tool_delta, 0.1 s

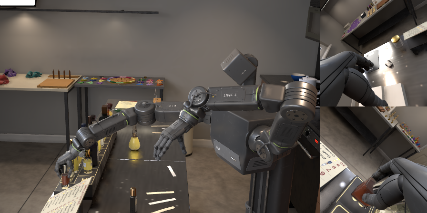R -403 793 1603, 1 100 0, -100 1 -5, 20, tips 14 23 104, 18 57 105, 4 56 105, -10 54 101, -23 54 92. L 45 503 1190, 0 100 0, 93 0 38, 81, tips 13 10 103, 18 -89 104, 3 -89 105, -11 -90 102, -24 -88 86. Base. Camera 1810, 1 28 96, 100 -2 0

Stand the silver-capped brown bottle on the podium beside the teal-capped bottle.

R498501512499500500485t500514495i500494498m500496499r500499500l500500500 L500501500 B500500500
